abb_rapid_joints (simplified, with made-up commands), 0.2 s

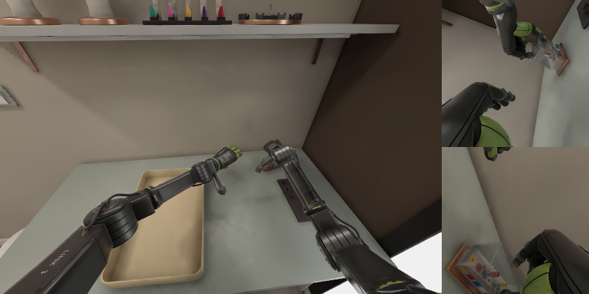R joints 34 23 -15 81 1 -59 -9, 655 -360 79, 28 -51 -81, 95 24 17, 21, tips 15 21 124, 15 68 125, 6 45 63, -10 42 56, -22 42 51. L joints 62 2 -82 52 -165 7 -162, 661 -142 76, 66 -23 -71, -23 84 -49, 96, tips 15 12 123, 21 -106 124, 4 -106 125, -13 -107 122, -28 -104 102. Torso joints 448. Base. Head -8 38. Camera 110 -14 609, 77 -11 -62, -14 -99 0
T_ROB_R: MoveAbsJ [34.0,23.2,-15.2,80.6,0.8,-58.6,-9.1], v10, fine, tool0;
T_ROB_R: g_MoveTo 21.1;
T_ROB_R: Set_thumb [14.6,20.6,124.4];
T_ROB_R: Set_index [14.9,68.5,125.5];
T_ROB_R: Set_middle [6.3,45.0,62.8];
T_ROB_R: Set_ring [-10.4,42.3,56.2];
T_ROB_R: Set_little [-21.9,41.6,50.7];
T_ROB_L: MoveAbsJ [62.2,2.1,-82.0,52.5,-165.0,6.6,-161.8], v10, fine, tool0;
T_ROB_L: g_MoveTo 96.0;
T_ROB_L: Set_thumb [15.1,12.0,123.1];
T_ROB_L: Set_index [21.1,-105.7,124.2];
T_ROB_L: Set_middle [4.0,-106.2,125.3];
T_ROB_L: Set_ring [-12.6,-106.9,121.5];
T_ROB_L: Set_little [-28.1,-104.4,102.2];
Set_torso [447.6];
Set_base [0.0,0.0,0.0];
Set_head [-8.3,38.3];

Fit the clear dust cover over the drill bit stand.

T_ROB_R: MoveAbsJ [36.3,22.6,-16.2,77.7,1.5,-60.3,-10.6], v60, fine, tool0;
T_ROB_R: g_MoveTo 6.1;
T_ROB_R: Set_thumb [15.8,33.1,122.2];
T_ROB_R: Set_index [16.6,55.9,122.6];
T_ROB_R: Set_ring [-10.6,42.5,55.9];
T_ROB_R: Set_little [-21.5,41.6,50.7];
T_ROB_L: MoveAbsJ [62.3,2.1,-82.0,52.4,-164.9,6.5,-161.8], v10, fine, tool0;
